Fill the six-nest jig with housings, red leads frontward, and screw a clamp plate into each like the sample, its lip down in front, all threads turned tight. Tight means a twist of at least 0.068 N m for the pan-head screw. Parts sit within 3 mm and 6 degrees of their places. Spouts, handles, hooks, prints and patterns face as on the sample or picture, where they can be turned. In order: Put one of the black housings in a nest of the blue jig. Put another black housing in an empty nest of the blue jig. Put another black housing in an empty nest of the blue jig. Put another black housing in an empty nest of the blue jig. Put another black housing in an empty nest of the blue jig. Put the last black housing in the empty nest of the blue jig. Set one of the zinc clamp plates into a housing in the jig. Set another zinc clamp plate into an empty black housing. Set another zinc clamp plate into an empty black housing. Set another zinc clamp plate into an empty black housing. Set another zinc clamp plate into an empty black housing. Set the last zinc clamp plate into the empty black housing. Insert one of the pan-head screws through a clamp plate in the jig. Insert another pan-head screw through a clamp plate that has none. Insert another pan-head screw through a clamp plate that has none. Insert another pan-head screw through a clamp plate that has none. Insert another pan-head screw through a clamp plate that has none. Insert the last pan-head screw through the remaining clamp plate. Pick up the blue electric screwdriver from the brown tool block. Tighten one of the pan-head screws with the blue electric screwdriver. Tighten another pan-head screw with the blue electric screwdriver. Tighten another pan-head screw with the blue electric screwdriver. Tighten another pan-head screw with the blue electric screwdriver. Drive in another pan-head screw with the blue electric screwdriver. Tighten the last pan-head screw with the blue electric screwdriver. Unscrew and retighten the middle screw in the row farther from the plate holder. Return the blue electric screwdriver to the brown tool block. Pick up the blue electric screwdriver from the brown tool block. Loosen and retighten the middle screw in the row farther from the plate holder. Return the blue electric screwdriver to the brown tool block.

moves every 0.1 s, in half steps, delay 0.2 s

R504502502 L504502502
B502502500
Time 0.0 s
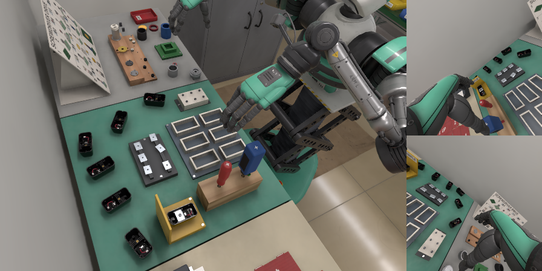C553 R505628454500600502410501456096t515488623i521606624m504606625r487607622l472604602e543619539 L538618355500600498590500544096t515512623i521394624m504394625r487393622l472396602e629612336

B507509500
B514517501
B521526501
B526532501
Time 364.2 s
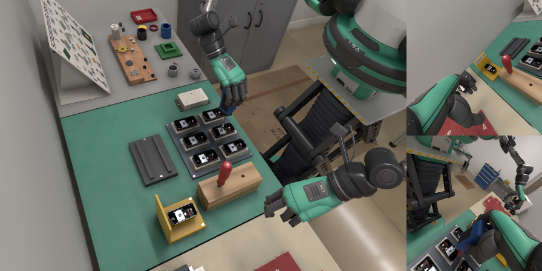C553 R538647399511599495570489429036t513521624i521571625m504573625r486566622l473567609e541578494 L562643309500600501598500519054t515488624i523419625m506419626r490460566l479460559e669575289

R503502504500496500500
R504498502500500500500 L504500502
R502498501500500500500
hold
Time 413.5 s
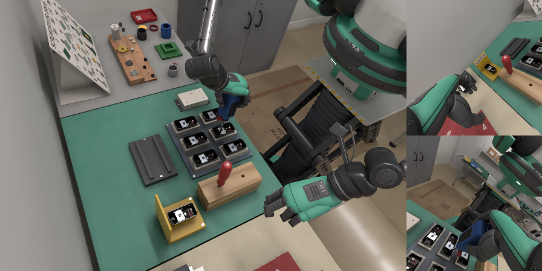C553 R536648396508599508589489545036t512521624i522571625m504573625r487566622l473567609e532577455 L562643309500600501598500519054t515488624i523419625m506419626r490460566l479460559e669575289

hold
hold
hold
R499498502
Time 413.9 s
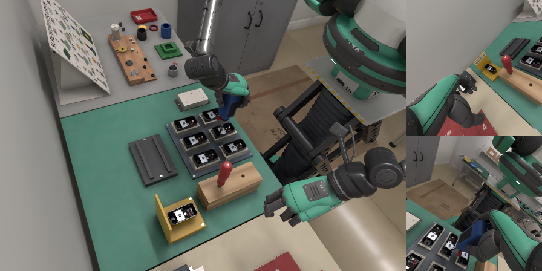C553 R536648395509599508589489545036t512521624i522571625m504573625r487566622l473567609e532577454 L562643309500600501598500519054t515488624i523419625m506419626r490460566l479460559e669575289

R495492502
R496480503
R503468504
R516470508500502500500
R531478513
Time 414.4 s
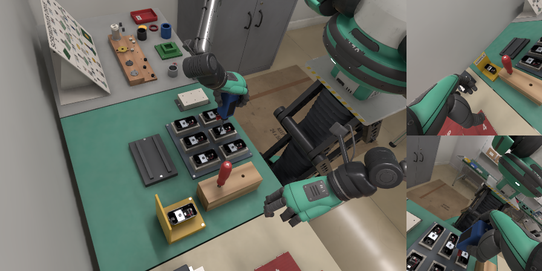C553 R535647395509599508589488545036t512521624i522571625m504573625r487566622l473567609e532577454 L562643309500600501598500519054t515488624i523419625m506419626r490460566l479460559e669575289

R553488524500504500500e500494518
R571496532500506500500e500494527
R588500538500508500500e501498534
R598502541500508500500e502504537
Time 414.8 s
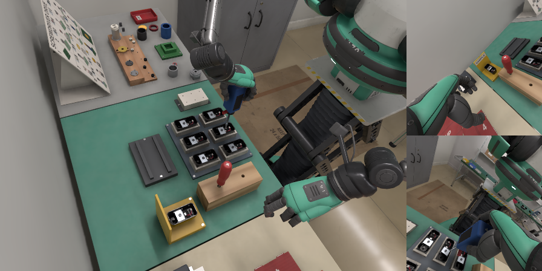C553 R541642398509599508589488543036t512521624i522571625m504573625r487566622l473567609e532574459 L562643309500600501598500519054t515488624i523419625m506419626r490460566l479460559e669575289

R596502545498508499500e504504538
R591504542498508499500e505506531
R579516534500508500500e503512521
R559532524501506498500e500520504
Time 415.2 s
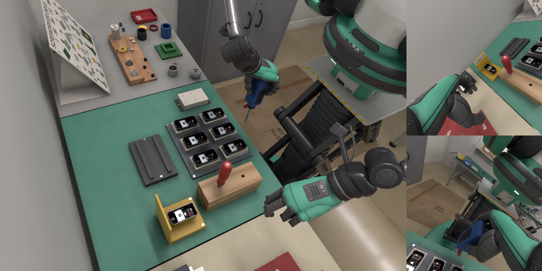C553 R560642406509599507592489538036t512521624i522571625m504573625r487566622l473567609e533573470 L562643309500600501598500519054t515488624i523419625m506419626r490460566l479460559e669576289

R533550514e497528492
R513560506e496530485
R504550502e496526485
R502530501e497516483
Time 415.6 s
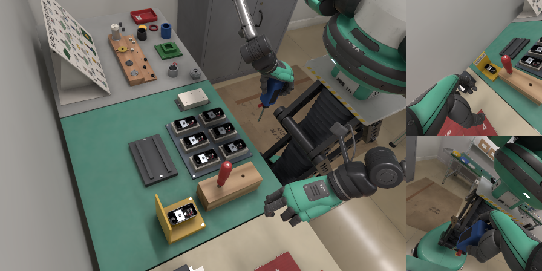C553 R572648412510599507593489534036t512521624i522571625m504573625r487566622l473567609e533576474 L562643309500600501598500519054t515488624i523419625m506419626r490460566l479460559e669576289

R504514502
R504504502
hold
R502500501
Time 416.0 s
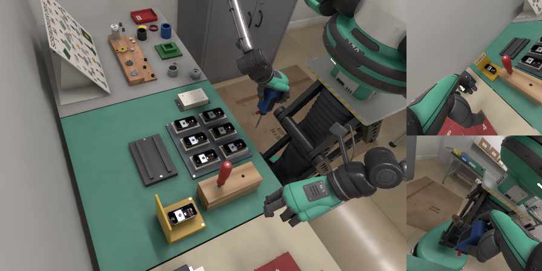C553 R572656412510599507593488534036t512521624i522571625m504573625r487566622l473567609e533579472 L562643309500600501598500519054t515488624i523419625m506419626r490460566l479460559e669575289

hold
hold
R505500503499500502500
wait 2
R501510503
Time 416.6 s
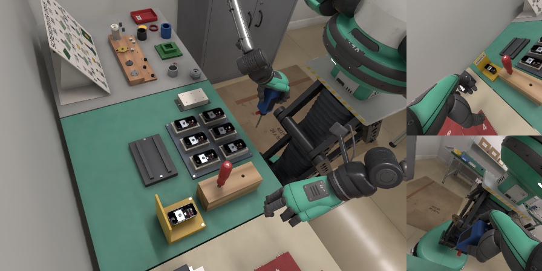C553 R572656412510599507593489534036t512521624i522571625m504573625r487566622l473567609e533579472 L562643309500600501598500519054t515488624i523419625m506419626r490460566l479460559e669575289

R501524503
R502542501
R501556498
R500562500e499532470
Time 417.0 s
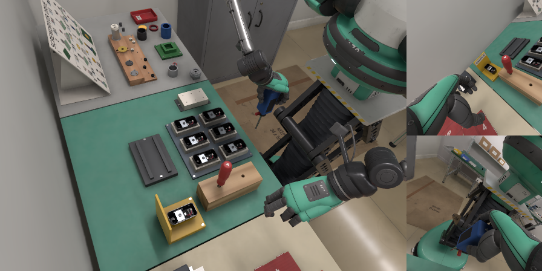C553 R572659412509599507593489534036t512521624i522571625m504573625r487566622l473567609e533581472 L562643309500600501598500519054t515488624i523419625m506419626r490460566l479460559e669575289

R501562503e500530473
R502562501e502532474
R502562501e502534472
R500556500e503530475
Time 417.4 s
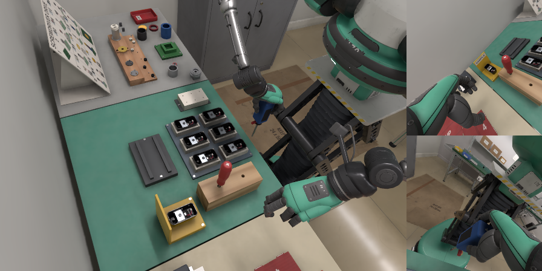C553 R572671412510599507593489534036t512521624i522571625m504573625r487566622l473567609e533587468 L562643309500600501598500519054t515488624i523419625m506419626r490460566l479460559e669575289

R498544499t506542483i499477493e503528479
R493524496e502516481
R491508496
R495500497
